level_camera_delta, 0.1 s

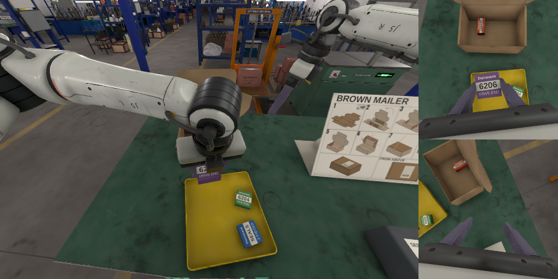R 256 288 459, -15 98 12, 61 -1 80, 92. L -5 353 219, -5 97 24, 98 0 21, 65. Base. Head 0 46. Camera 483, 0 72 70, 100 0 0

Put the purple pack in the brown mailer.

R500500500 L486497547501505500497 B500500500 E500500
